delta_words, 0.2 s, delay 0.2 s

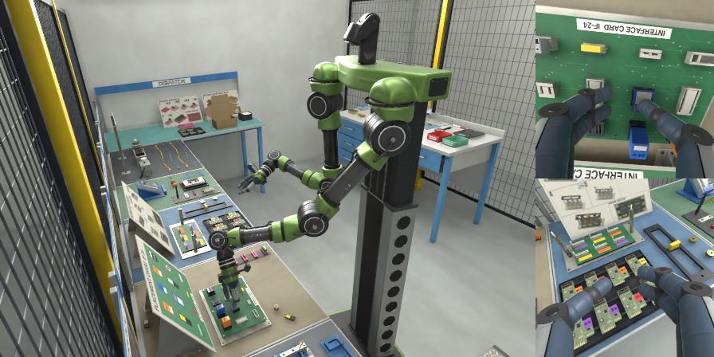R -172 793 1536, -82 57 -5, -5 0 100, 30, tips 0 -24 145, 12 23 146, -12 23 146. L -177 950 951, -1 100 0, 44 1 -90, 29, tips 0 24 145, 12 -22 147, -12 -22 147. Base. Camera 1866, -2 43 90, 100 5 0

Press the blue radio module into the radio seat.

R right 0 open 1t500500500i500500501m500500501 L right 2 down 14 away 1 tipaway 1 close 1t500499500i500501500m500501500 B500500500
